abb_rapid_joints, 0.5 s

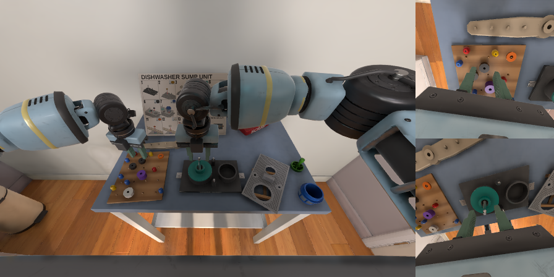R joints 122 9 -97 94 -82 84 -95, 449 28 122, 1 0 -100, -2 -100 0, 42. L joints 112 50 -95 102 88 -84 42, 504 267 61, 0 -1 -100, -17 -99 0, 39. Torso joints 436. Base. Head 0 46. Camera 178 0 488, 69 0 -72, 0 -100 0
T_ROB_R: MoveAbsJ [122.3,8.7,-97.2,93.5,-81.8,83.6,-95.0], vmax, fine, tool0;
T_ROB_R: g_MoveTo 41.9;
T_ROB_L: MoveAbsJ [111.8,50.2,-95.1,101.6,87.8,-83.7,42.0], vmax, fine, tool0;
T_ROB_L: g_MoveTo 38.6;
Set_torso [435.9];
Set_base [0.0,0.0,0.0];
Set_head [0.0,46.0];

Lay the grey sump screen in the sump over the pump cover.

T_ROB_R: MoveAbsJ [124.6,8.0,-100.2,92.5,-78.5,81.6,-36.6], vmax, fine, tool0;
T_ROB_L: MoveAbsJ [111.6,50.1,-95.3,101.5,87.7,-83.5,41.9], vmax, fine, tool0;
Set_torso [437.2];
Set_head [0.0,45.9];
